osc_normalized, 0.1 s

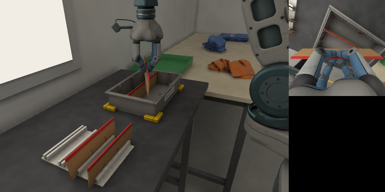R 607 -122 147, 0 0 -100, -16 -99 0, 3, tips 0 -11 156, 11 0 156, 0 11 156, -11 0 156. Camera 260 426 357, 49 -75 -44, -84 -54 -1

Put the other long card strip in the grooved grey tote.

[-0.016, -0.079, -0.017, -0.001, -0.006, -0.168, 1.00, 0.000, 0.000, 0.000, 0.000, 0.000, 0.000, 0.000, 0.000, 0.000, 0.000, 0.000, 0.000]
